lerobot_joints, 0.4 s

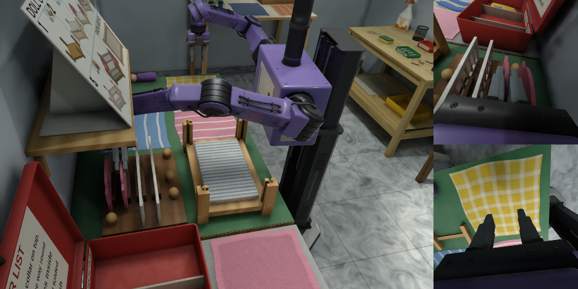R joints 117 92 88 127 -19 -143 -1, 350 -370 142, 0 0 -100, -100 -9 0, 43. L joints 113 3 32 53 41 137 74, 619 314 119, -11 91 -40, 99 13 0, 11. Torso joints 563. Base. Camera 459 1035 793, -12 -76 -63, -99 11 5
{"right_j1.pos": 117.4, "right_j2.pos": 92.2, "right_j3.pos": 87.8, "right_j4.pos": 127.1, "right_j5.pos": -18.5, "right_j6.pos": -143.4, "right_j7.pos": -0.8, "right_grip.pos": 46, "left_j1.pos": 113.0, "left_j2.pos": 3.1, "left_j3.pos": 32.1, "left_j4.pos": 53.2, "left_j5.pos": 41.0, "left_j6.pos": 136.8, "left_j7.pos": 73.7, "left_grip.pos": 12, "t1.pos": 563.3, "forward.pos": 0.0, "left.pos": 0.0, "turn_left.pos": 0.0}

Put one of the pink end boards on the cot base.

{"right_j1.pos": 117.4, "right_j2.pos": 92.3, "right_j3.pos": 87.8, "right_j4.pos": 127.2, "right_j5.pos": -18.5, "right_j6.pos": -143.3, "right_j7.pos": -0.8, "right_grip.pos": 46, "left_j1.pos": 115.1, "left_j2.pos": 2.8, "left_j3.pos": 31.4, "left_j4.pos": 53.2, "left_j5.pos": 41.4, "left_j6.pos": 137.7, "left_j7.pos": 71.4, "left_grip.pos": 0, "t1.pos": 563.4, "forward.pos": -0.1, "left.pos": 0.0, "turn_left.pos": 0.0}
